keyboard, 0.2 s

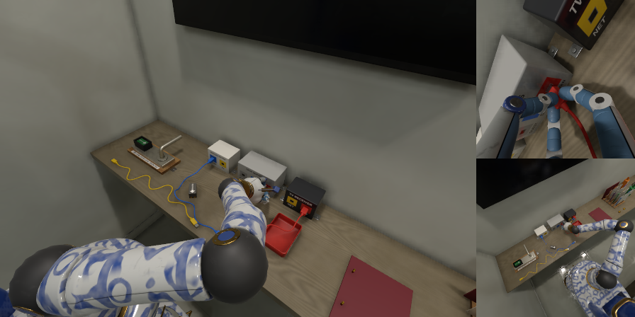R 109 650 574, 47 65 59, -40 76 -52, 8, tips 0 -5 143, 14 6 146, -15 5 146. Base. Camera 705, 2 65 76, 100 -2 0

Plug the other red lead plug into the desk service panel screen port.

> d3 f1 w4 z4
